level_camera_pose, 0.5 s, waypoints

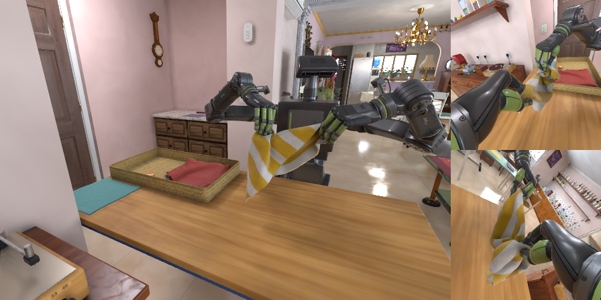R 135 174 736, 3 96 -29, 52 -26 -81, 2, tips 13 36 125, 23 53 126, 2 53 126, -13 47 121, -27 49 109. L 298 164 652, -40 81 42, 92 34 21, 0, tips 14 -39 126, 21 -50 126, 8 -50 127, -13 -47 122, -27 -49 110. Base. Camera 1295, 0 31 95, 100 1 0
R534543434503596471552474419002t500500500i500500500m500500500r500500500l500500500 L574541413460581542592534521000t500500500i500500500m500500500r500500500l500500500 B500500500

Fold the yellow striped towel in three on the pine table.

R534543434503596471552474419000t506534485i496479491m502489495 Lt505464483i498520491m497511494r500499500
